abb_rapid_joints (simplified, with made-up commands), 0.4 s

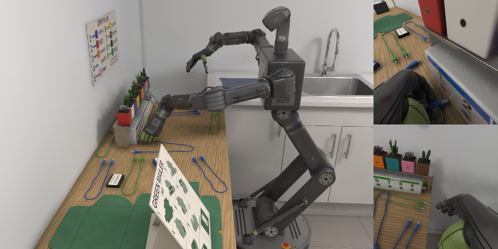R joints -3 99 15 127 -97 54 -111, 430 -300 198, 11 41 -91, 96 -27 0, 96, tips 15 -12 123, 21 106 124, 4 106 125, -13 107 122, -28 104 102. L joints 83 24 -103 68 45 -78 141, 670 218 -5, 41 -12 -90, -26 -97 0, 1, tips 18 -35 105, 19 -57 106, 7 -44 71, -10 -40 63, -21 -39 57. Torso joints 433. Base. Camera 376 1712 764, 5 -91 -41, -100 -6 -1
T_ROB_R: MoveAbsJ [-2.9,99.3,14.6,127.1,-96.8,54.5,-110.6], v10, fine, tool0;
T_ROB_R: g_MoveTo 96.0;
T_ROB_R: Set_thumb [14.9,-12.1,123.0];
T_ROB_R: Set_index [21.1,105.7,124.2];
T_ROB_R: Set_middle [3.9,106.3,125.3];
T_ROB_R: Set_ring [-12.5,106.7,121.6];
T_ROB_R: Set_little [-28.1,104.4,102.2];
T_ROB_L: MoveAbsJ [83.0,23.7,-102.8,68.1,45.0,-78.0,140.5], v10, fine, tool0;
T_ROB_L: g_MoveTo 0.6;
T_ROB_L: Set_thumb [18.3,-34.8,105.1];
T_ROB_L: Set_index [18.6,-57.1,106.3];
T_ROB_L: Set_middle [6.6,-43.6,71.3];
T_ROB_L: Set_ring [-10.1,-40.3,63.0];
T_ROB_L: Set_little [-20.9,-39.1,56.9];
Set_torso [433.4];
Set_base [0.0,0.0,0.0];

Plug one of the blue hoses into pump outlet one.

T_ROB_R: MoveAbsJ [-2.6,99.1,14.5,127.2,-96.8,54.8,-110.7], v10, fine, tool0;
T_ROB_R: Set_thumb [14.9,-12.0,123.1];
T_ROB_R: Set_index [21.1,105.6,124.2];
T_ROB_L: MoveAbsJ [85.6,25.6,-102.4,70.7,48.8,-79.4,141.1], v50, fine, tool0;
T_ROB_L: g_MoveTo 0.0;
T_ROB_L: Set_thumb [18.8,-39.3,103.6];
T_ROB_L: Set_index [19.5,-52.4,105.0];
T_ROB_L: Set_middle [6.6,-43.6,66.2];
T_ROB_L: Set_ring [-10.1,-41.3,58.4];
T_ROB_L: Set_little [-20.7,-39.3,53.3];
Set_base [0.1,0.0,0.0];
